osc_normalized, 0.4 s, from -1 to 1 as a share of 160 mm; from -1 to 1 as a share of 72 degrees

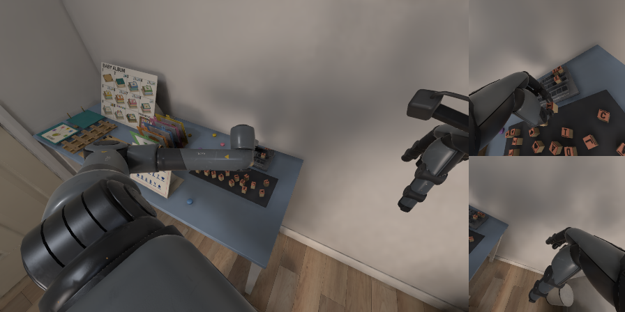R 441 -53 382, 0 0 -100, 100 0 0, 96, tips 17 -13 122, 29 106 123, 6 107 125, -18 107 121. L 538 332 80, -1 0 -100, -90 -43 1, 1, tips 15 -34 122, 25 -58 124, 6 -44 66, -13 -40 59. Camera 112 53 621, 53 45 -72, 65 -76 0

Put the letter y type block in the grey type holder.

[0.000, 0.000, 0.000, 0.000, 0.000, 0.000, -1.00, 0.000, 0.000, 0.000, 0.000, 0.000, 0.000, 0.000, 0.000, 0.000, 0.000, 0.000, 0.000, 0.119, 0.138, 0.006, -0.001, -0.001, -0.463, 1.00, -0.006, 0.037, 0.015, 0.000, -0.036, 0.017, 0.000, -0.007, -0.009, -0.001, -0.006, -0.006]
